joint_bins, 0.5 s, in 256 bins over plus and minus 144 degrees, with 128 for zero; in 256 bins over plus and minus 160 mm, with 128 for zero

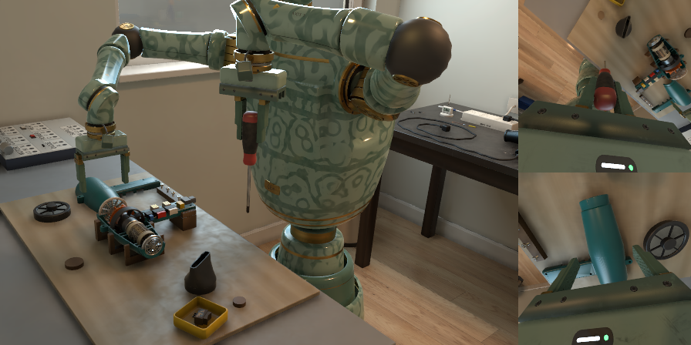R joints 107 47 -114 105 -115 84 -58, 488 -242 72, 1 0 -100, 100 2 1, 96. L joints 132 48 -95 128 155 -112 146, 359 176 291, 0 0 -100, 50 -86 0, 29. Torso joints 277. Base. Camera 913 911 586, -57 -73 -37, -80 60 4

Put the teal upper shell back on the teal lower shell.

124 127 128 126 126 124 129 205 128 128 128 128 128 128 128 3 128 128 128 128
